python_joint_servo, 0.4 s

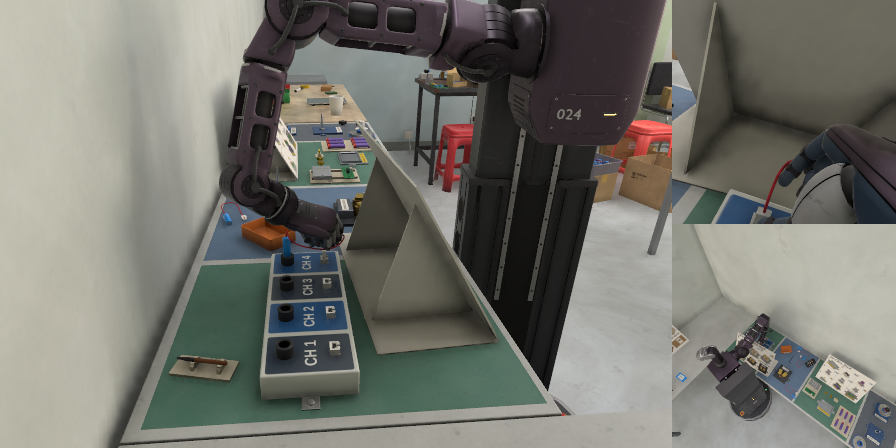R joints -40 108 -33 90 -22 68 48, 135 -426 83, -45 8 -89, -2 99 10, 17, tips 12 19 105, 12 62 104, 6 36 62, -8 34 53, -18 33 50. Torso joints 689. Base. Camera 890 -348 460, -91 -7 -41, -7 100 0
arm.servo_j([-0.694, 1.889, -0.580, 1.566, -0.379, 1.191, 0.833])
arm.gripper.move(0.017)
arm.move_thumb(0.012, 0.019, 0.105)
arm.move_index(0.012, 0.062, 0.104)
arm.move_middle(0.006, 0.036, 0.062)
arm.move_ring(-0.008, 0.034, 0.053)
arm.move_little(-0.018, 0.033, 0.050)
torso.move(0.689)
base.move(0.000, 0.000, 0.000)

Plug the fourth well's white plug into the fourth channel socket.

arm.servo_j([-0.612, 1.972, -0.667, 1.603, -0.320, 1.223, 0.810])
arm.gripper.move(0.015)
arm.move_thumb(0.013, 0.020, 0.105)
arm.move_index(0.012, 0.060, 0.106)
arm.move_middle(0.006, 0.036, 0.061)
arm.move_ring(-0.008, 0.034, 0.055)
